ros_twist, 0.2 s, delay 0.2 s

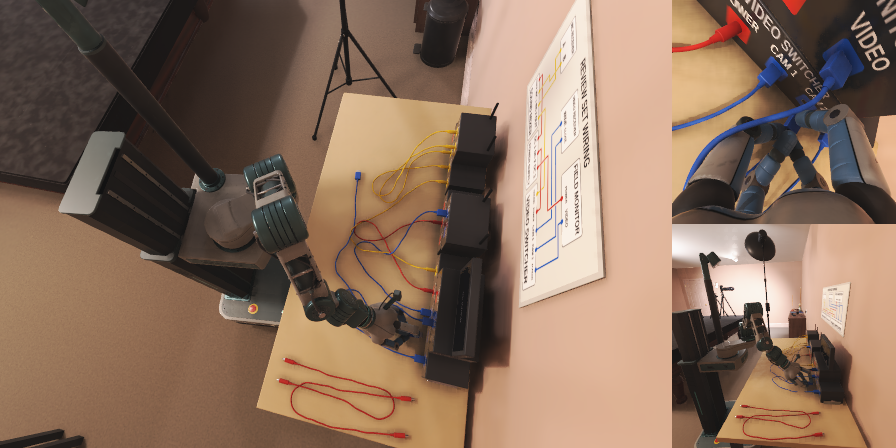R 594 -247 27, 67 -10 -73, -10 -99 4, 0, tips 0 -10 156, 34 0 158, 0 9 157, 9 0 142. Base. Camera 506 -336 1064, -13 36 -92, 99 11 -10

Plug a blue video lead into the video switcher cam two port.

twist: {linear: {x: 0.011, y: -0.001, z: 0.000}, angular: {x: -0.04, y: -0.01, z: -0.04}}
gripper: {position: 0.000}
thumb: {thumb_x: 0.000, thumb_y: 0.000, thumb_z: 0.000}
index: {index_x: 0.000, index_y: 0.000, index_z: 0.000}
middle: {middle_x: 0.000, middle_y: 0.000, middle_z: 0.000}
ring: {ring_x: 0.000, ring_y: 0.000, ring_z: 0.000}
cmd_vel: {linear: {x: 0.000, y: 0.000}, angular: {z: 0.00}}
